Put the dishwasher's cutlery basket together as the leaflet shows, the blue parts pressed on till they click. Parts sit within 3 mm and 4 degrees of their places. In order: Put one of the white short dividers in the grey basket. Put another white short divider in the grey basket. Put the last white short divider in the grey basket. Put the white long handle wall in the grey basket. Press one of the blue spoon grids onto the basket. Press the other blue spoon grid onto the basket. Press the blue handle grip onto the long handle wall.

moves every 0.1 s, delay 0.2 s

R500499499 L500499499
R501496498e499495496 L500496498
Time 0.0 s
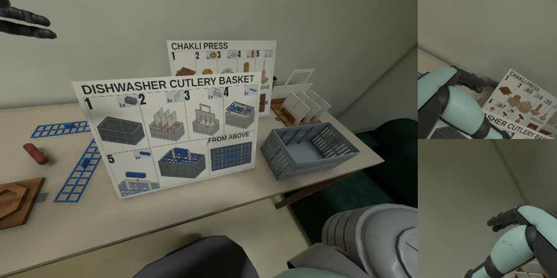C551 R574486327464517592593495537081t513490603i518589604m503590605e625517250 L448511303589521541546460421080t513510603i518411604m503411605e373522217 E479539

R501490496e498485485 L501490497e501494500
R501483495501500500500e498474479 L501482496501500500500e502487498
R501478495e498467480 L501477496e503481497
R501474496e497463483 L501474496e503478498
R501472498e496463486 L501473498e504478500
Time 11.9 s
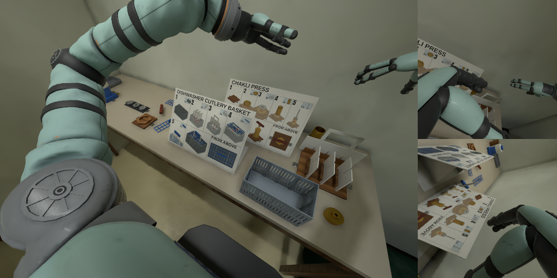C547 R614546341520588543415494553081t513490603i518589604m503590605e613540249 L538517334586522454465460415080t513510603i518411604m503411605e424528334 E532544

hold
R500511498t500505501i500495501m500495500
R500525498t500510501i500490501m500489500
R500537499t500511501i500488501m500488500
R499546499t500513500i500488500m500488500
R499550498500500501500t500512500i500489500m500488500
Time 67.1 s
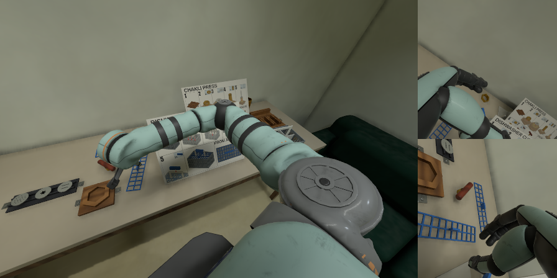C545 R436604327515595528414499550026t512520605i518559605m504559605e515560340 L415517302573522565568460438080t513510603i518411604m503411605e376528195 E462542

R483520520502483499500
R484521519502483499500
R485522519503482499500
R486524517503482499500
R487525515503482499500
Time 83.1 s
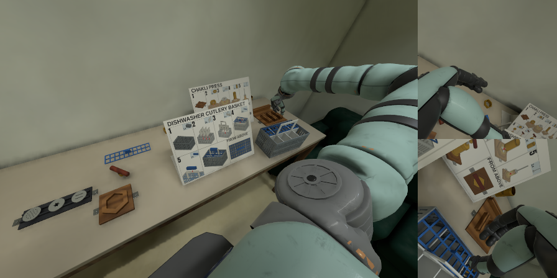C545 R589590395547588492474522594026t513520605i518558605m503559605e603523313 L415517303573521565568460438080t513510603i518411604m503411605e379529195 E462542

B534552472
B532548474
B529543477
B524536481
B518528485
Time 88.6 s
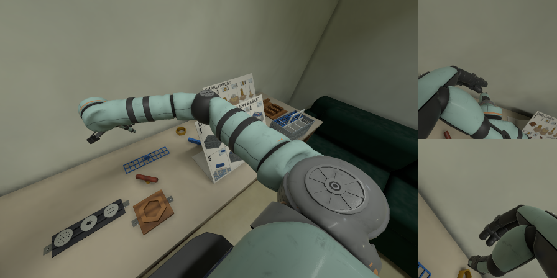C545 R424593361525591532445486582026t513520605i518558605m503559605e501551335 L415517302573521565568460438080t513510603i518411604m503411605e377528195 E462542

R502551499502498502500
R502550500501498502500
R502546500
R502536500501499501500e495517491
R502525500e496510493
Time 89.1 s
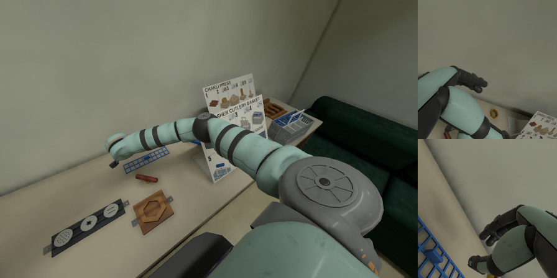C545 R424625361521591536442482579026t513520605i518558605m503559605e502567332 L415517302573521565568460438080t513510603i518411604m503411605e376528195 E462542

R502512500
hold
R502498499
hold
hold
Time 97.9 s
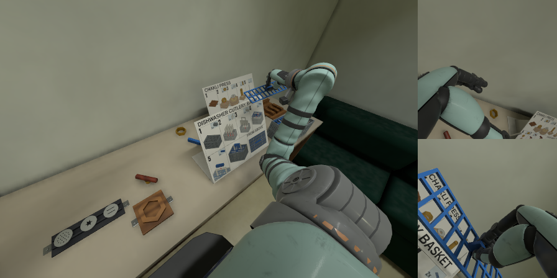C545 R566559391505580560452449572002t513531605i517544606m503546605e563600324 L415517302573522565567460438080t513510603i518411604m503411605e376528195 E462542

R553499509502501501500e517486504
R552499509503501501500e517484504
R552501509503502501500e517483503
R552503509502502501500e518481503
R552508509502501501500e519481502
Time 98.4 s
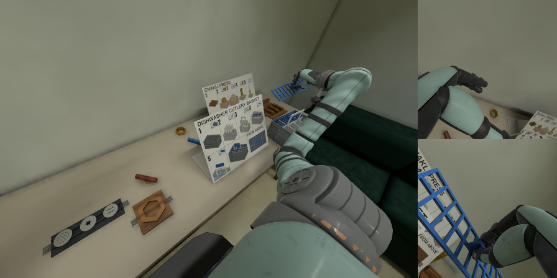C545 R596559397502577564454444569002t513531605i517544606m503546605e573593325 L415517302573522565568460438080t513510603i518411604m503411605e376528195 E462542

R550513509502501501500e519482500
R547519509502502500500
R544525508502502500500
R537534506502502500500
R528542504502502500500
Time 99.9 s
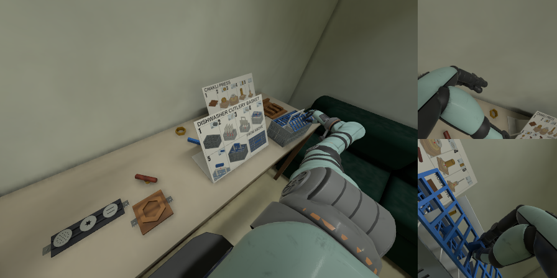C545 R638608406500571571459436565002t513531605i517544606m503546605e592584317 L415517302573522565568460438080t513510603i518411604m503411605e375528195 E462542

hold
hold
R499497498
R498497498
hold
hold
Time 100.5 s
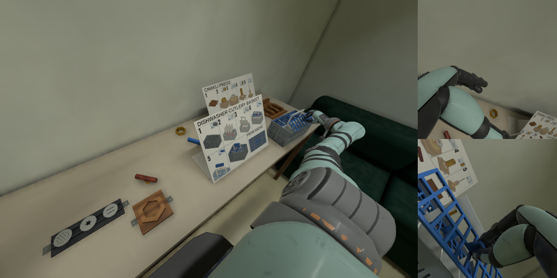C545 R638608405500571570459436565002t513531605i517544606m503546605e592584318 L415517303573522565568460438080t513510603i518411604m503411605e375528196 E462542

hold
R496499502
R493500506501501499500
R493502507i500494498
R495503505
R498504502
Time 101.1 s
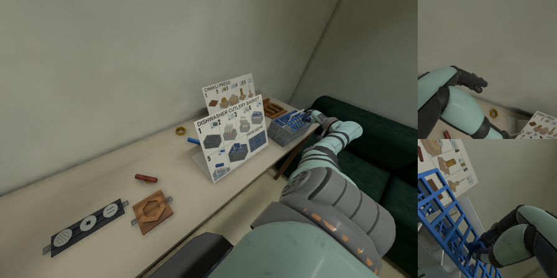C545 R636608407501571571459436565002t513531605i517544606m503546605e590586319 L415517303573522565568460438080t513510603i518411604m503411605e375528196 E462542

R499504499
R499504498
R498504498499500501500
R499505498498500502500
R500505499498500503500
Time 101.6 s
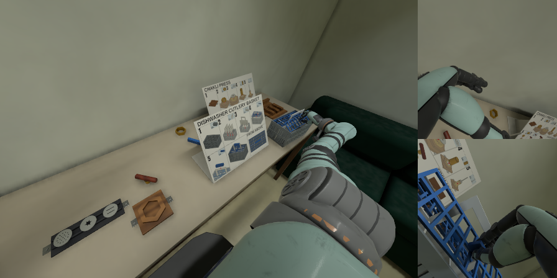C545 R635611409501571571459436565002t513531605i518544606m503546606e590585319 L415517302573522565568460438080t513510603i518411604m503411605e375528195 E462542

hold
R500499498
R500498498
hold
hold
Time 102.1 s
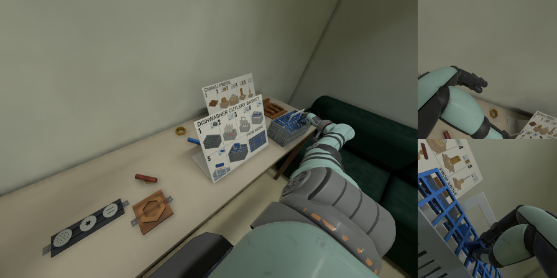C545 R634614409499572569461436567002t513531605i518544606m503546606e592583318 L415517303573522565568460438080t513510603i518411604m503411605e375528195 E462542

R499498500495500497500t502515495i499491497m500496498
R499499501490500494500t504526488i498483492m501492496
R499500501488500492500t506537477i497475486m501488493
R498500500488500492500t507539474i497473484m501487492
R498500500488500493500m501486492
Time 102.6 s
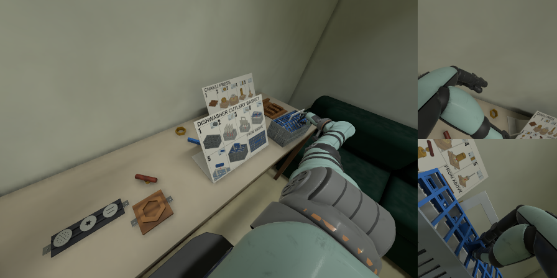C545 R634614409502577563459443571001t513531605i518544606m503546605e592583319 L415517303573522565568460438080t513510603i518411604m503411605e375528196 E462542

R498501501489500493500t507538475
R498502501494500495500
R498504501498500499500i497472484m502487493
R499505501
R500505500t508537476m502485492
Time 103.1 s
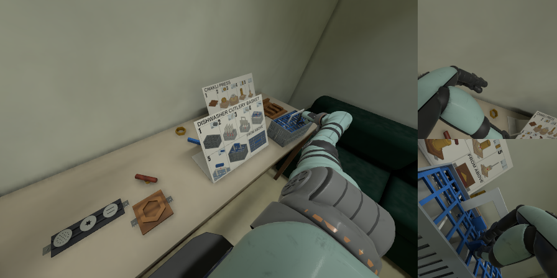C545 R634617410513587547453464580000t512533604i518544606m501546605e590581321 L415517303573522565568460438080t513510603i518411604m503411605e375528196 E462542

R499507499m498484490
R499510499500500500500
R500511500i497471483m502484491
R500512500t508536477m503485492
R500512500
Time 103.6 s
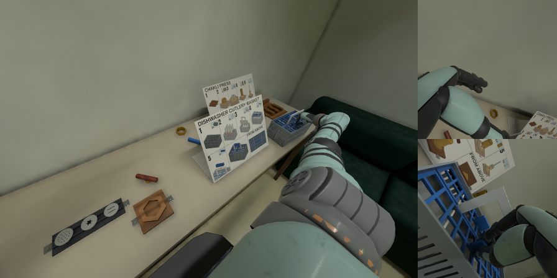C545 R634618411513587547453464581000t511534604i518545606m501548606e592579322 L415517303573521565567460438080t513510603i518411604m503411605e376528197 E462542

hold
R499507501
R499502500
R500499500
R500497500
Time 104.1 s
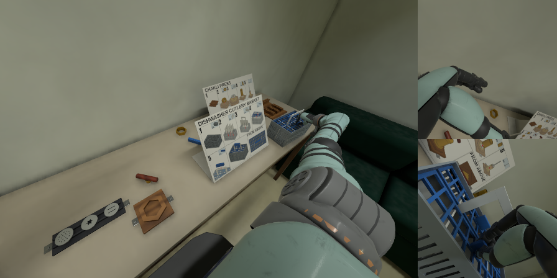C545 R635618411514587547453464581000t510534604i518545606m502548606e592579323 L415517303573521565567460438080t513510603i518411604m503411605e376528197 E462542

R499496499
hold
hold
hold
R500498498t505529485i498477489m502488494
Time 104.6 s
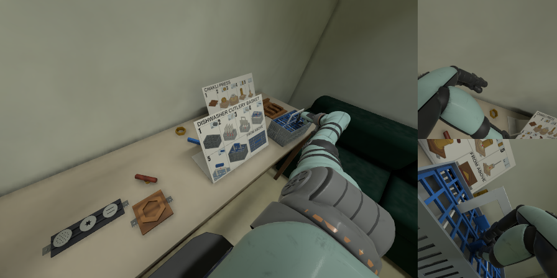C545 R634618410513588546453465581000t511534604i518545606m502548606e590581321 L415517303573522565568460438080t513510603i518411604m503411605e375528195 E462542

R500499499t502511496i499492497m501496498
Rt500499500i500501500m500501500
R500497498t500499500
R502488496t500499500i500501500m499502500e495503502
R503477493t500498499i500501499m499502499e495504502
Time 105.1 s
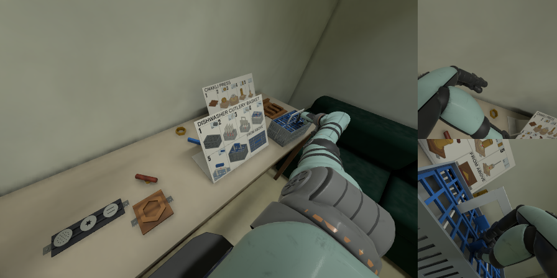C545 R634618410513588546453465581003t511532604i518547607m502549607e591580322 L415517303573522565568460438080t513510603i518411604m503411605e376528196 E462542

R504469490t500495500i500506499m500505499
R505465489t501490500i500512499m501509499
R504463490t502485501i500516500m501513500
R501460493i500512500m501510500
R494455496500501500500
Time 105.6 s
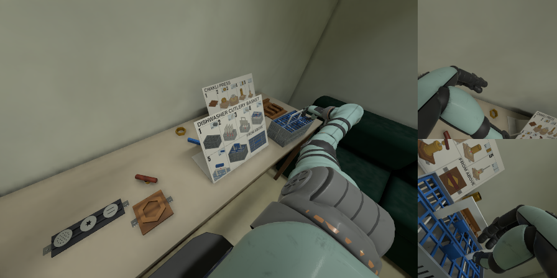C545 R636604407513588546453464581018t511525604i518555606m502556605e590582322 L415517302573522565568460438080t513510603i518411604m503411605e375528195 E462542

R485452497500503500500e488499511
R474455496500505499500
R464460496499506499500
R456468495499506500500
R452476495500506500500
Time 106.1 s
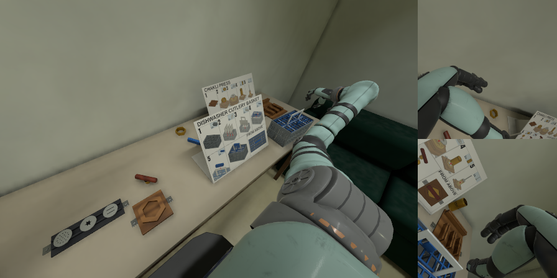C545 R628580405518588545457466584036t512515605i518564606m503564605e584582326 L415517303573522565568460438080t513510603i518411604m503411605e375528195 E462542

R450484495500506499500e466517507
R448490496499506499500
R446493496499506500500
R446496495499506500500
R446498495499506500500
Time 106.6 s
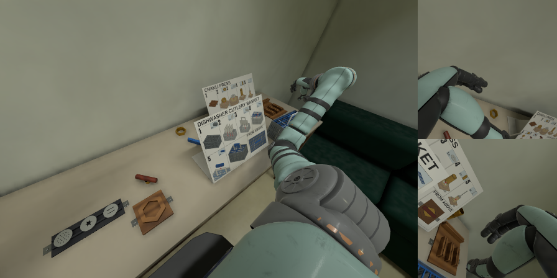C545 R601571403525588541468467589037t512515605i518564606m503564605e568591329 L415517303573522565568460438080t513510603i518411604m503411605e376528196 E462542

R445498495499507500500
R446499495498507499500
R446499495498506499500
R446498495499506500500
R447498495499506500500
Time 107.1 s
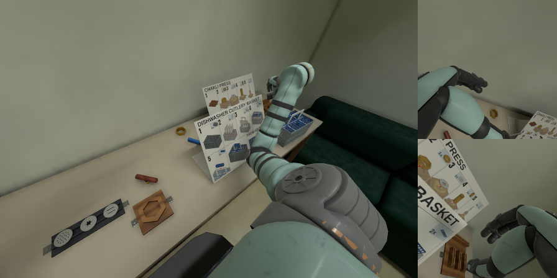C545 R572571400532588535480470593037t512515605i518564606m503564605e549598329 L415517302573522565568460438080t513510603i518411604m503411605e376528195 E462542

R448498495499507499500
R447498495499507499500
R447499495498506500500
R447499496498506500500
R448499496499507499500
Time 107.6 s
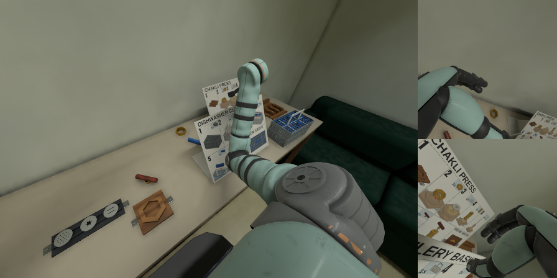C545 R545570398537588530491471595037t512515605i518564606m503564605e530600326 L415517302573522565568460438080t513510603i518411604m503411605e376528195 E462542

R448500495499507499500
R448503495499506500500
R449506496499506500500e475492492
R450511496499507500500e478493492
R452516496499507500500
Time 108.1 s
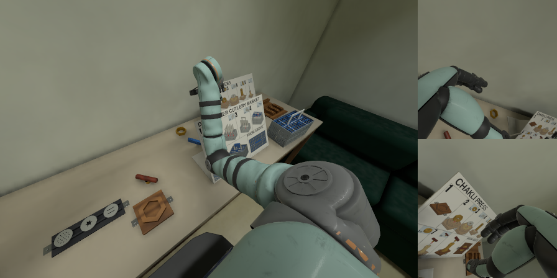C545 R513572396541588522504474596037t512515605i518564606m503564605e513596322 L415517302573522565568460438080t513510603i518411604m503411605e376528195 E462542

R456523496499506499500
R461530496499506500500
R470538497499507500500
R479545499499506500500
R489549500498506501500
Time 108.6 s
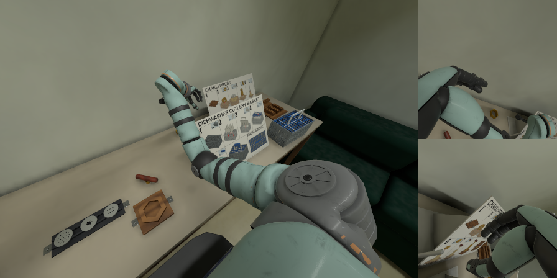C545 R488585394545588514517476595037t512515605i518564606m503564605e501593316 L415517302573521565568460438080t513510603i518411604m503411605e376528195 E462542

R497551500498506501500
R500552500499506500500
R501551500499506500500e507505501
R502550500499505500500
R502547500500503501500
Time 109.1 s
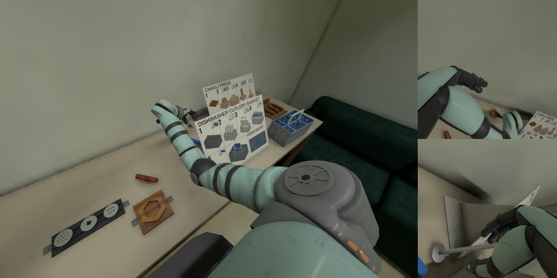C545 R483613394547588506529478593037t512515605i518564606m503564605e500597312 L415517302573522565568460438080t513510603i518411604m503411605e376528195 E462542

R501536499500502501500
R501524499
R501512500
hold
hold
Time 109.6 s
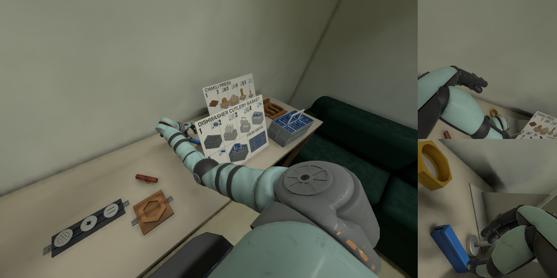C545 R484634393548588503534479592037t512515605i518564606m503564605e503598313 L415517302573521565568460438080t513510603i518411604m503411605e376528195 E462542

hold
hold
hold
R502499499
R502499500
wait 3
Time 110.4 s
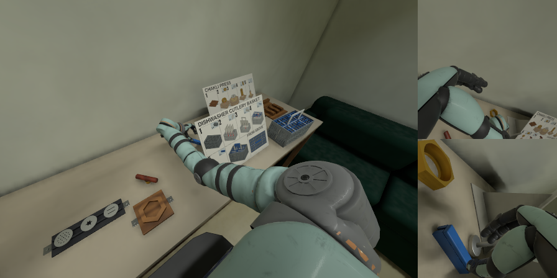C545 R484635394547588503534479592037t512515605i518564606m503564605e503598313 L415517302573521565567460438080t513510603i518411604m503411605e376528195 E462542

R503505500t500506500i500494500m500495500
R503512501499500500500
R503515501t500506500i500494500m500494500
R502515500t500505500i500493500m500494500
R501512499t500505500i500494500m500494500
R501508499t500504500i500493500m500494500
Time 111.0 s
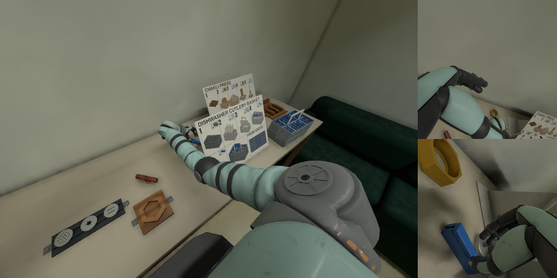C545 R484640394548588502534480592026t513520605i518558606m503559606e503597314 L415517302573521565568460438080t513510603i518411604m503411605e376528195 E462542

Rt500504500i500493500m500494500
Rt500505500i500493500m500494500
Rt500502499i500497499m500499499
Rt501507498i500496498m501499499
Rt501510497i499495497m501498498
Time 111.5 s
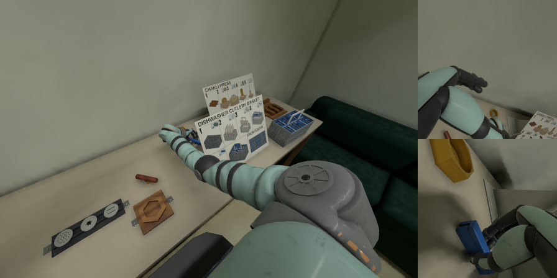C545 R484644394548588502534479592014t513525605i518550606m503552606e503596315 L415517302573521565568460438080t513510603i518411604m503411605e376528195 E462542

hold
Ri499494498m500497499
hold
hold
R501486499
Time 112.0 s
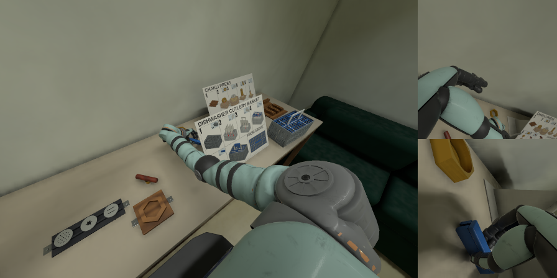C545 R484644394548588502534480592013t513526605i517550605m504551605e503596315 L415517302573521565567460438080t513510603i518411604m503411605e376528195 E462542

R501471499
R502458499500499500500
R502449499500497500500
R501446499500496500500
R501445499500495499500
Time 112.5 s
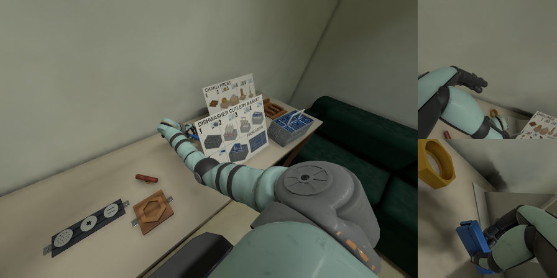C545 R484633394547588502533480592013t513526605i517550605m504551605e503598313 L415517302573521565567460438080t513510603i518411604m503411605e376528195 E462542

R502445499499494499500e496492506
R502445499499493500500
R503446500499493500500
R507446501499493500500
R516449501500493500500
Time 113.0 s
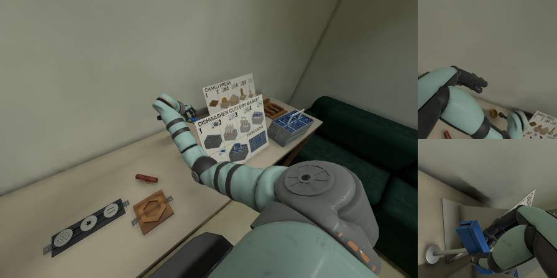C545 R484603394546588507523481595013t513526605i517550605m504551605e501596313 L415517302573521565567460438080t513510603i518411604m503411605e376528195 E462542

R524453502500493499500
R534459505499493499500
R543467507499494500500e517495518
R548476507499494500500
R551483507499493500500
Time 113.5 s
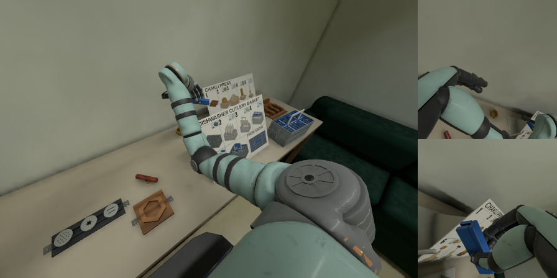C545 R495577396545588512509482598013t513526605i517550605m504551605e501589320 L415517302573521565567460438080t513510603i518411604m503411605e376528195 E462542

R553488507500493500500
R554492507500493500500
R554496507499494499500e531504512
R553498508499494499500e533503512
R553498508500493500500e532502510
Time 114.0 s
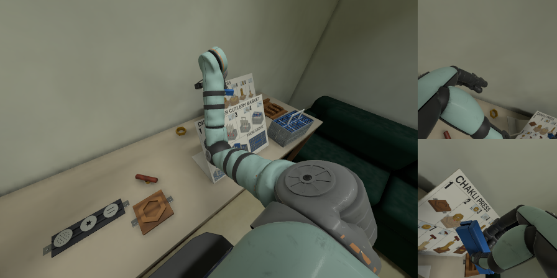C545 R522568400543589517495483598013t513526605i517550605m504551605e514591327 L415517302573521565567460438080t513510603i518411604m503411605e376528195 E462542

R554499507500493500500e532500509
R554498507500493500500e533498509
R553499507499493500500e534496509
R554499507499494500500
R553498507500494500500
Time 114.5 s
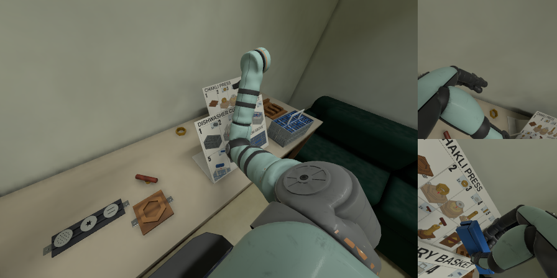C545 R551568405540589522482484597013t513526605i517550605m504551605e532591333 L415517302573522565567460438080t513510603i518411604m503411605e376528195 E462542

R553498506500493499500
R553498506500493499500
R553499506500493500500
R553500507500493500500
R553502507500493499500
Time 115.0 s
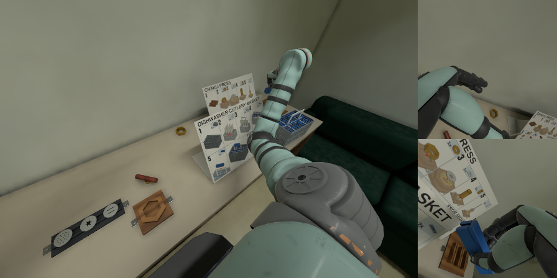C545 R581568410538589526469486594013t513526605i517550605m504551605e552586336 L415517302573522565568460438080t513510603i518411604m503411605e376528195 E462542

R552505506500493499500
R551510506500493499500
R549515506500493499500
R545522505500494499500
R540530504500494500500
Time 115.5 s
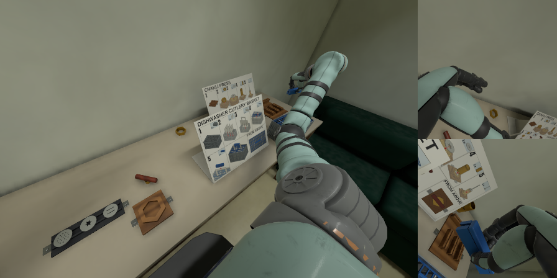C545 R610572414534589530456487589013t513525605i517550605m504551605e573577335 L415517302573522565568460438080t513510603i518411604m503411605e376528195 E462542

R530537503500495499500
R519539501500497499500
R510534500
R504524499500500499500
R500513498
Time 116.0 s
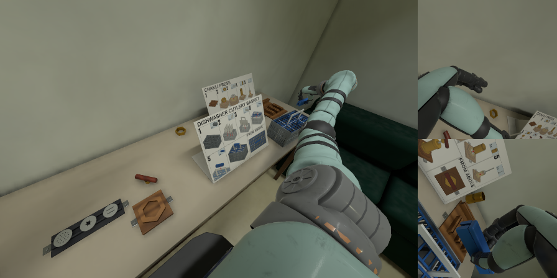C545 R629590417530590533447487584013t513525605i517550605m504551605e586569330 L415517302573522565568460438080t513510603i518411604m503411605e375528195 E462542

R499503498
hold
hold
hold
hold
R498498498
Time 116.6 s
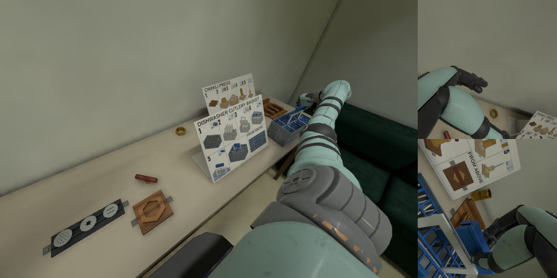C545 R630597417531589533447488584013t513525605i517550605m504551605e587570329 L415517302573522565568460438080t513510603i518411604m503411605e375528195 E462542

hold
hold
hold
R500501498501500500500
R500504499502499500500
